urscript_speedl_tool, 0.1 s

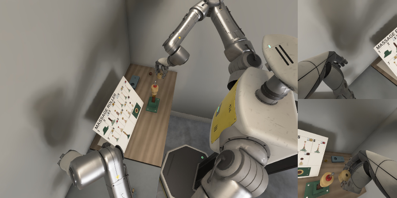R 100 665 704, 0 100 0, -60 0 80, 27, tips 14 25 134, 26 69 136, 6 69 135, -11 47 60. L -243 642 144, 0 100 0, 92 0 -40, 104, tips 9 10 133, 25 -112 135, 7 -113 135, -11 -113 131. Base. Camera 982, 3 80 60, 100 -4 0

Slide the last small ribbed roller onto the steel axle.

speedl(in_tool([0.044, 0.001, 0.007, 0.00, 0.00, 0.00]), a=5) # right
rq_move(224) # right
set_thumb([0.000, 0.000, 0.000]) # right
set_index([0.000, 0.000, 0.000]) # right
set_middle([0.000, 0.000, 0.000]) # right
set_ring([0.000, 0.000, 0.000]) # right
speedl(in_tool([0.000, 0.000, 0.000, 0.00, 0.00, 0.00]), a=5) # left
rq_move(0) # left
set_thumb([0.000, 0.000, 0.000]) # left
set_index([0.000, 0.000, 0.000]) # left
set_middle([0.000, 0.000, 0.000]) # left
set_ring([0.000, 0.000, 0.000]) # left
set_base([0.000, 0.000, 0.00])
